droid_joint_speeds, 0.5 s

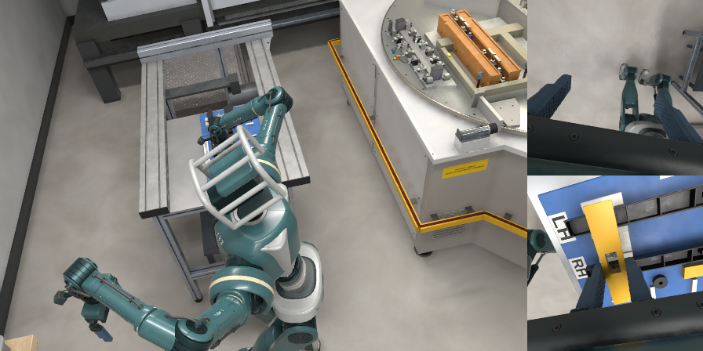R joints 47 114 -74 110 -81 63 -17, 236 -555 104, -1 1 -100, 23 -97 -1, 27. L joints -10 133 35 97 136 -101 29, 366 317 447, 0 0 -100, 0 -100 0, 110. Torso joints 384. Base. Camera -219 858 1560, 15 -67 -73, -99 -7 -14

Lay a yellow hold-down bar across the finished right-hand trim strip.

[-0.05, -0.05, -0.11, 0.00, -0.10, -0.18, 0.04, 0.84, 0.00, 0.00, 0.00, 0.00, 0.00, 0.00, 0.00, 0.00, 0.000, 0.000, 0.000, 0.000]
